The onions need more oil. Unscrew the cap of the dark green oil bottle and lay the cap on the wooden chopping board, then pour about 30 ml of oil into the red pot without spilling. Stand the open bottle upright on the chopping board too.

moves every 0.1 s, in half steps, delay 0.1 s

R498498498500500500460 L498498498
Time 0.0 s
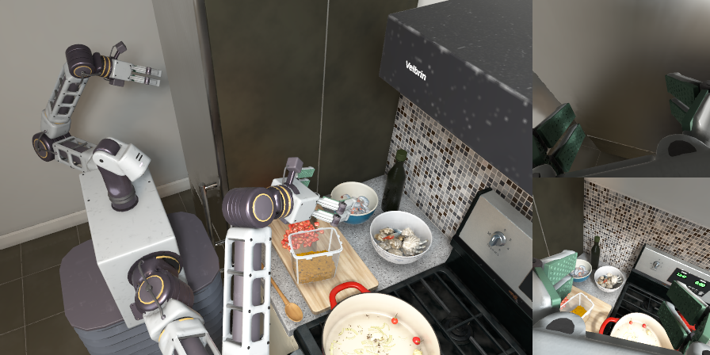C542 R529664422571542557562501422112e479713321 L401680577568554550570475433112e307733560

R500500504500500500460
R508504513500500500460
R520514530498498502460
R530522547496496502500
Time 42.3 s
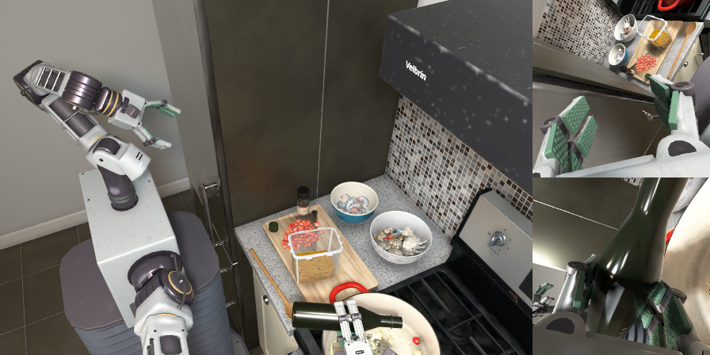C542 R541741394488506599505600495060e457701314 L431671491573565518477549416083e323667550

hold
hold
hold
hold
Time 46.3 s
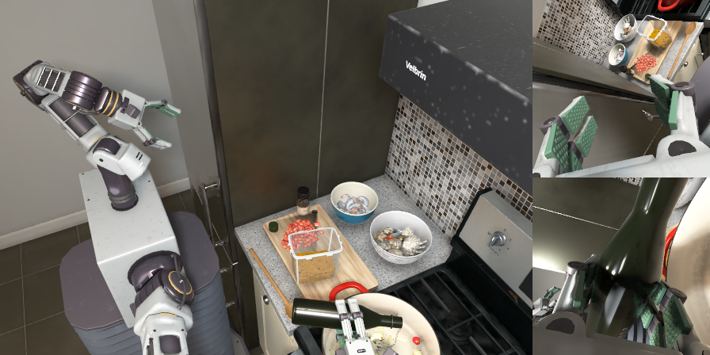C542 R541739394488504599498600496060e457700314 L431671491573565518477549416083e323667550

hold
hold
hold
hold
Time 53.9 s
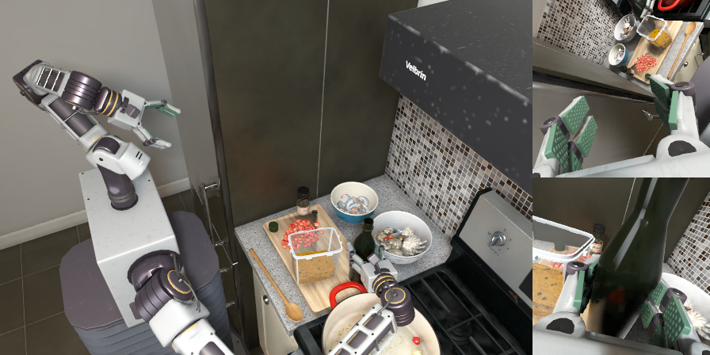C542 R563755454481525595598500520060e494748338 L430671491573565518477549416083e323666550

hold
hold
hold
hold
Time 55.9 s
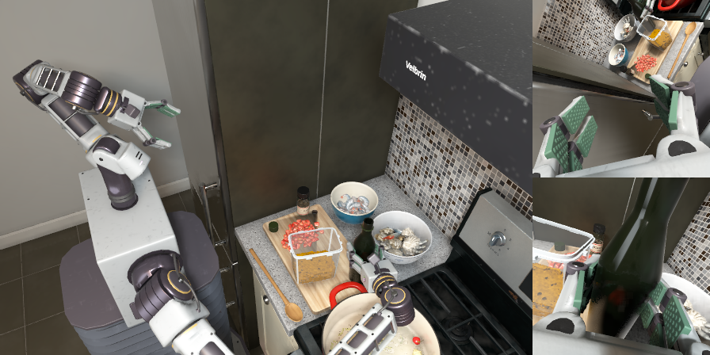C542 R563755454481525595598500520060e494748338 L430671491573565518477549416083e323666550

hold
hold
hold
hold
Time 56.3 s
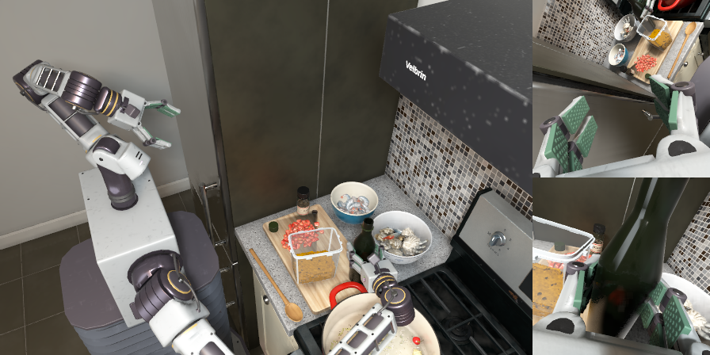C542 R563755454481525595598500520060e494748338 L430671491573565518477549416083e323666550

hold
hold
hold
hold
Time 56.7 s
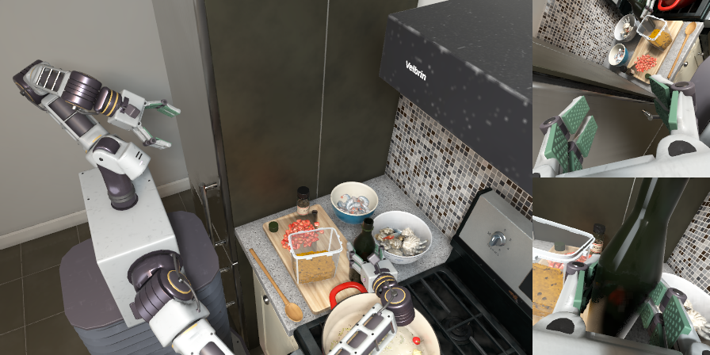C542 R563755454481525595598500520060e494748338 L430671491573565518477549416083e323666550

hold
hold
hold
hold
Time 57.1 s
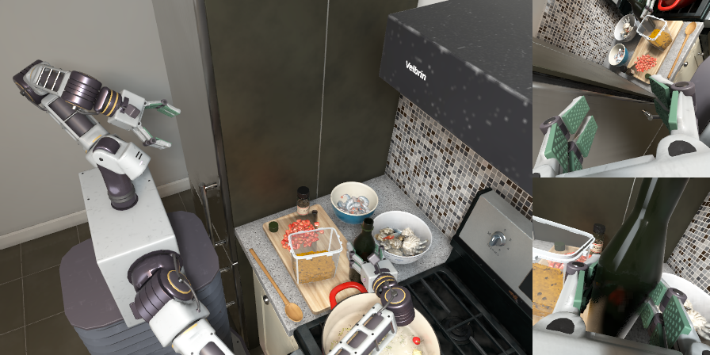C542 R563755454481525595598500520060e494748338 L430671491573565518477549416083e323666550

hold
hold
hold
hold
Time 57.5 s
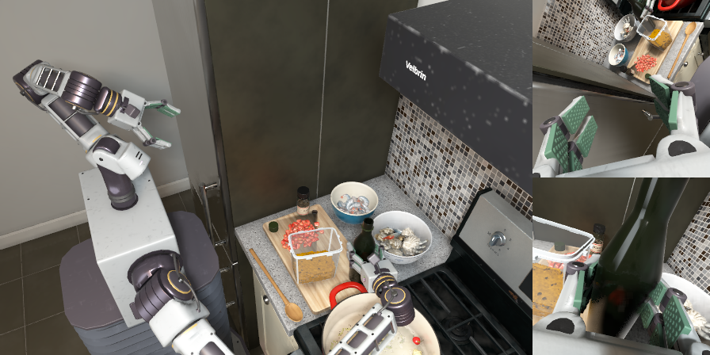C542 R563755454481525595598500520060e494748338 L430671491573565518477549416083e323666550

hold
hold
hold
hold
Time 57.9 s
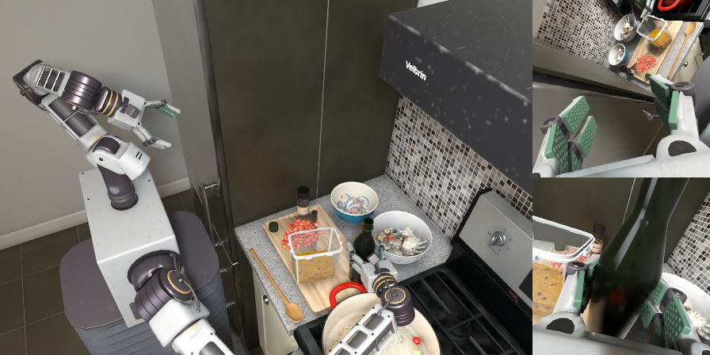C542 R563755454481525595598500520060e494748338 L430671491573565518477549416083e323666550

hold
hold
hold
hold
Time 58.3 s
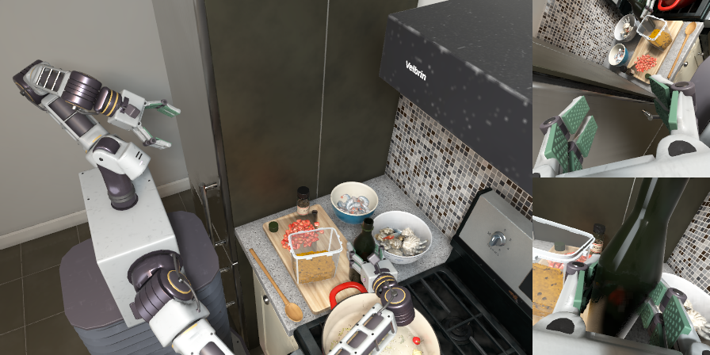C542 R563755454481525595598500520060e494748338 L430671491573565518477549416083e323666550

hold
R498502500
R498498500500500500515
hold
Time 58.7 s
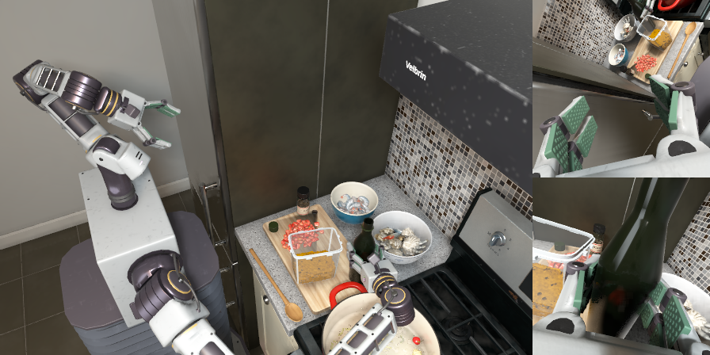C542 R563755454481525595598500520060e494748338 L431671491573565518477549416083e323666550

hold
hold
R496496498
R497494492
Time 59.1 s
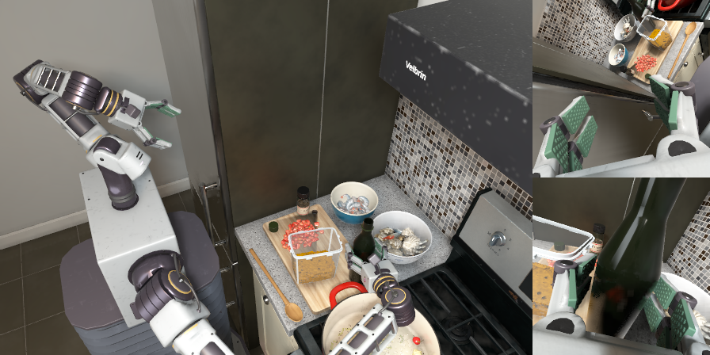C542 R563755454481525595598500520075e494748338 L431671491573566518477549416083e323666550

R500492482
R506488467
R508482453
R511472440
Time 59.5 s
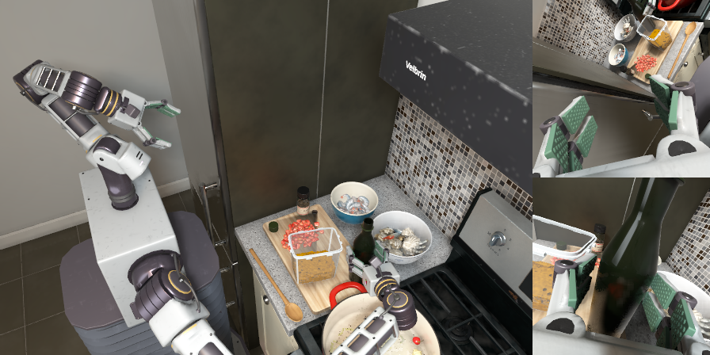C542 R563754450481525595598500520075e493747336 L431671491573565518477549416083e323666550

R512460434
R512446434
R511438438e494468485
R510440446
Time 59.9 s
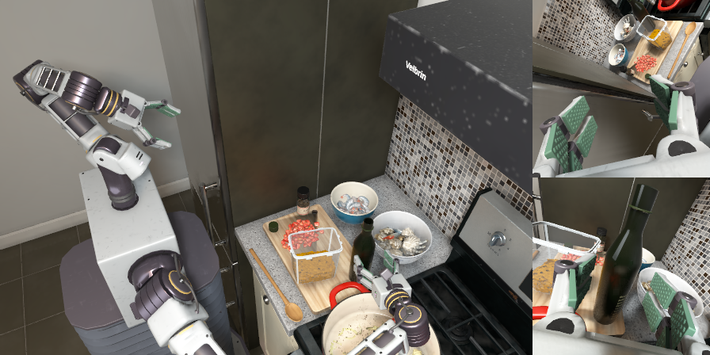C542 R566746435481525595598500520075e490741332 L431671491573565518477549416083e323666550

R509444457
R504458469
R502472482
R499484492
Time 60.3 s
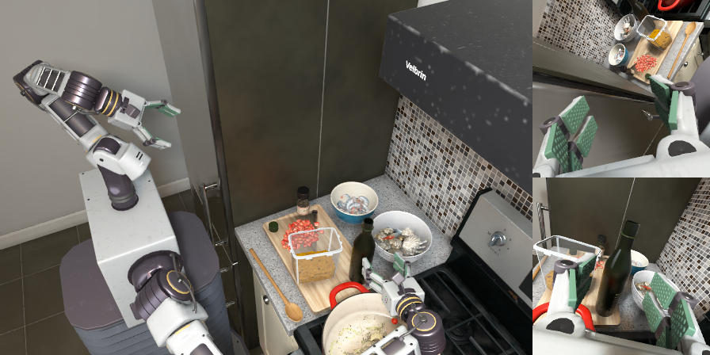C542 R568735425481525595598500520075e489736329 L431671491573565518477549416083e323667550

R498492498
hold
hold
hold
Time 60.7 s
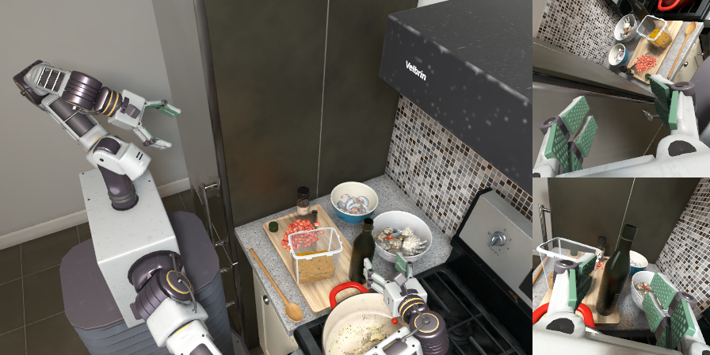C542 R569733424481525595598500520075e489736329 L431671491573566518477549416083e323667550

hold
R496498502
hold
hold
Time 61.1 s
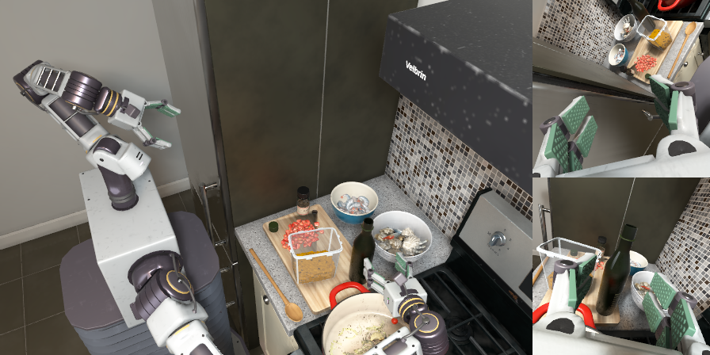C542 R569733424481525595598500520075e489736329 L431671491573565518477549416083e323667550

hold
hold
hold
hold
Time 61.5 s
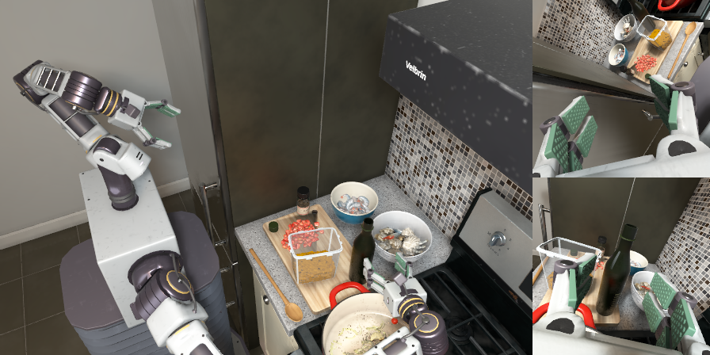C542 R569733424481525595598500520075e489736329 L431671491573565518477549416083e323667550

hold
hold
hold
hold
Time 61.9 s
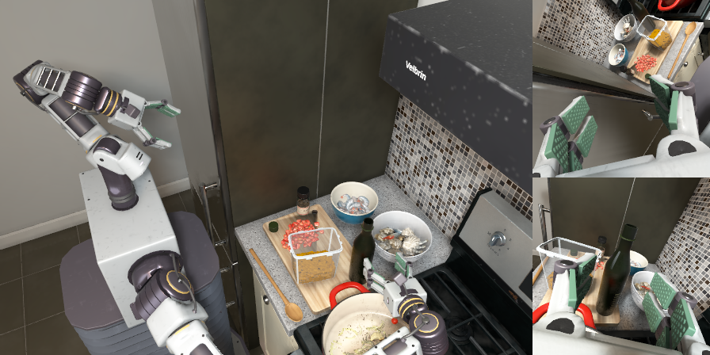C542 R569733424481525595598500520075e489736329 L431671491573565518477549416083e323667550

hold
hold
hold
hold
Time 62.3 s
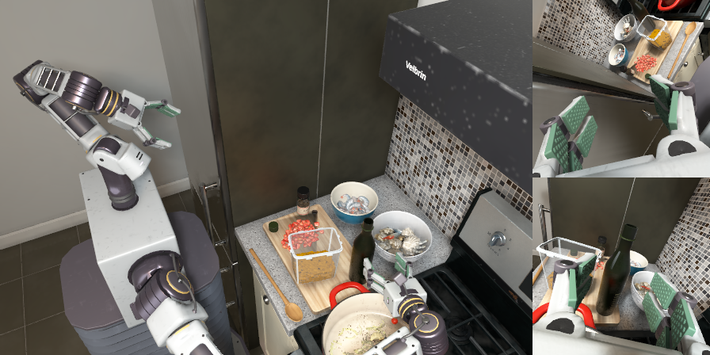C542 R569733424481525595598500520075e489736329 L431671491573565518477549416083e323667550

hold
hold
hold
hold
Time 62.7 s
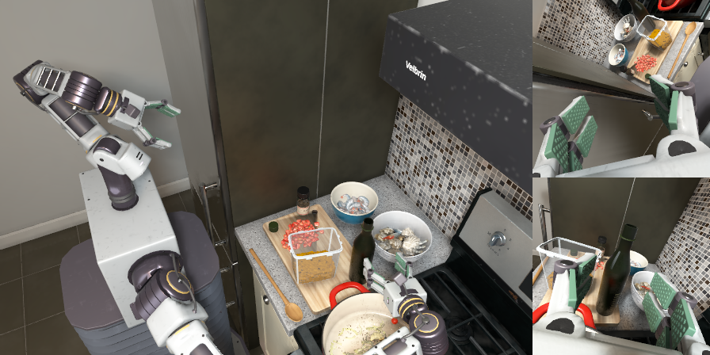C542 R569733424481525595598500520075e489736329 L431671491573565518477549416083e323667550

hold
hold
hold
hold
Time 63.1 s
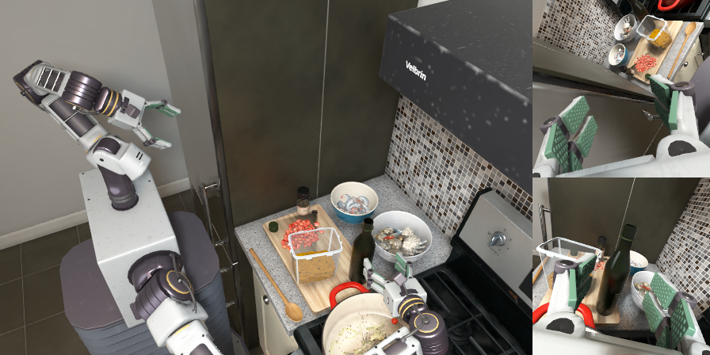C542 R569733424481525595598500520075e489736329 L431671491573565518477549416083e323667550

hold
hold
hold
hold
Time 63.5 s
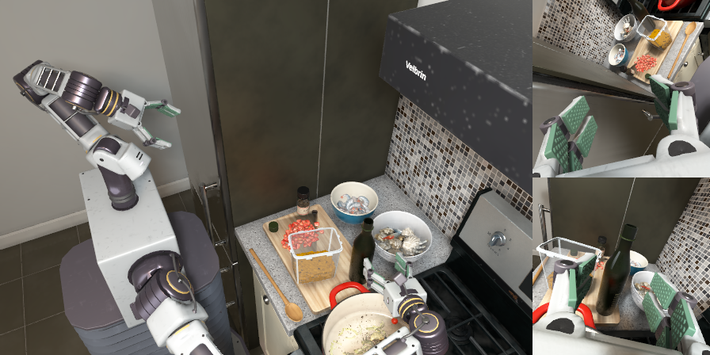C542 R569733424481525595598500520075e489736329 L431671491573565518477549416083e323667550

hold
hold
hold
hold
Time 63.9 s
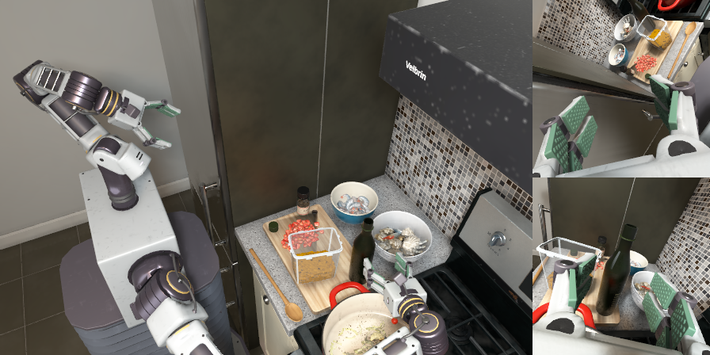C542 R569733424481525595598500520075e489736329 L431671491573565518477549416083e323667550

hold
hold
hold
hold
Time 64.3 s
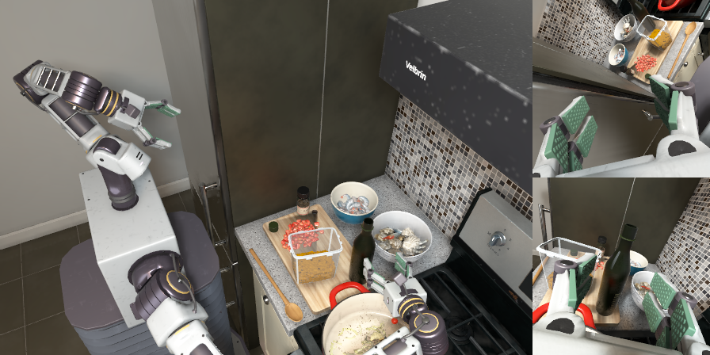C542 R569733424481525595598500520075e489736329 L431671491573565518477549416083e323667550

hold
hold
hold
hold
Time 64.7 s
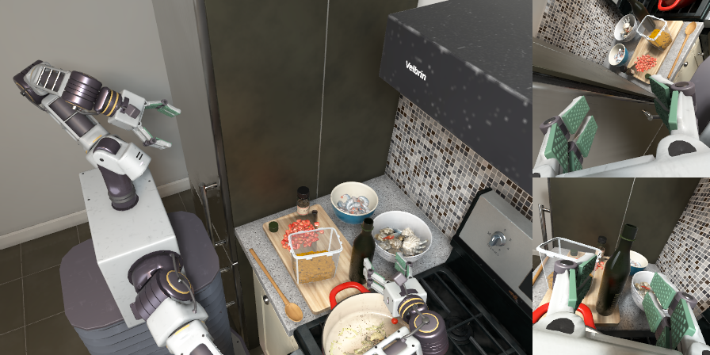C542 R569733424481525595598500520075e489736329 L431671491573565518477549416083e323667550

hold
hold
hold
hold
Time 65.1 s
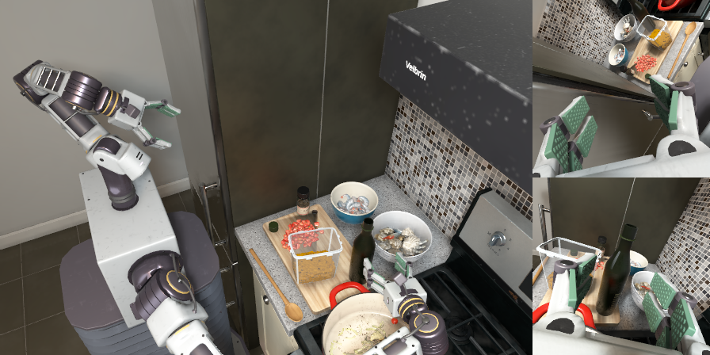C542 R569733424481525595598500520075e489736329 L431671491573565518477549416083e323667550

hold
hold
hold
hold
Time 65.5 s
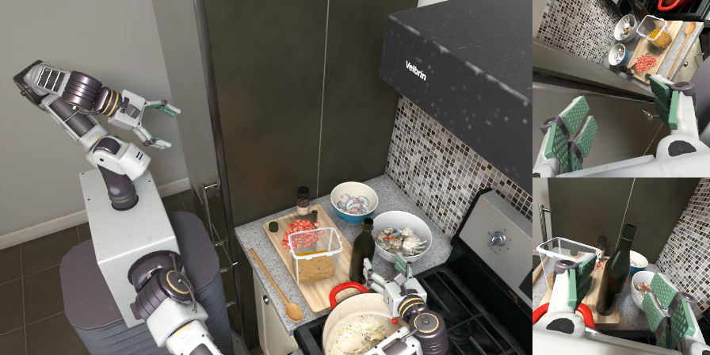C542 R569733424481525595598500520075e489736329 L431671491573565518477549416083e323667550

hold
hold
hold
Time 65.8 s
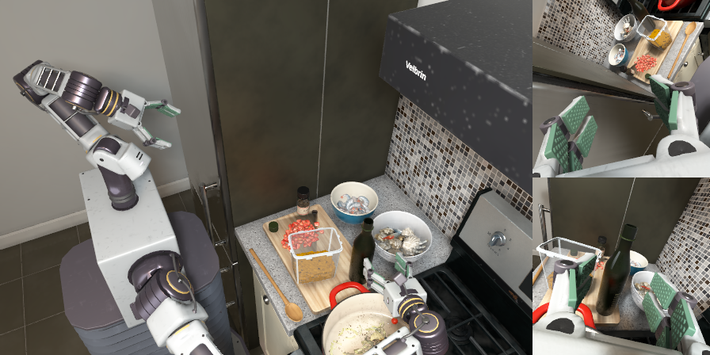C542 R569733424481525595598500520075e489736329 L431671491573565518477549416083e323667550

hold
hold
hold
hold
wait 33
done
